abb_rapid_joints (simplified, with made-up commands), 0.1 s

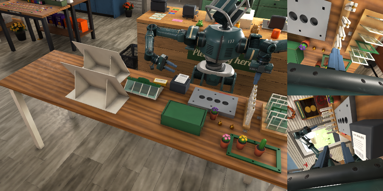R joints 76 98 -91 116 -14 63 -8, 333 -265 173, 11 96 -25, -4 -25 -97, 33. L joints 138 55 -119 114 -69 84 -130, 418 242 240, 17 -1 -98, 5 100 0, 0. Torso joints 359. Base. Camera 1628 16 960, -73 -29 -62, -37 93 0
T_ROB_R: MoveAbsJ [76.4,97.9,-91.0,115.9,-14.3,62.8,-7.5], v10, fine, tool0;
T_ROB_R: g_MoveTo 33.0;
T_ROB_L: MoveAbsJ [138.3,54.6,-119.2,114.2,-69.1,84.1,-129.7], v10, fine, tool0;
T_ROB_L: g_MoveTo 0.0;
Set_torso [358.9];
Set_base [0.0,0.0,0.0];

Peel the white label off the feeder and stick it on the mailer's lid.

T_ROB_R: MoveAbsJ [75.3,107.0,-93.8,121.4,-14.4,66.0,-12.3], v400, fine, tool0;
T_ROB_L: MoveAbsJ [138.2,54.6,-119.3,114.2,-69.2,84.1,-129.7], v10, fine, tool0;
Set_base [0.2,-0.1,0.0];
